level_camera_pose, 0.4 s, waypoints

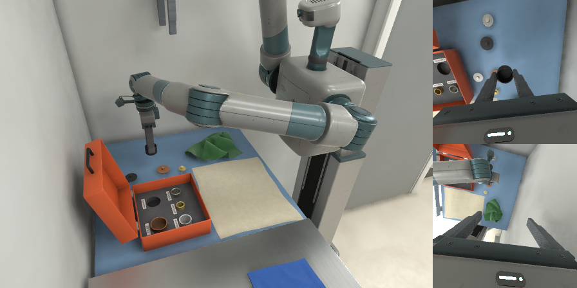R -169 235 1069, 0 100 0, -39 0 92, 128. L -246 646 913, 0 100 0, -31 0 95, 45. Base. Camera 749, 1 57 82, 100 -2 0
R458559517500600500461500592128 L439661478500600500469500595045 B500500500

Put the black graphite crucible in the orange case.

L447655437500600500469500595041
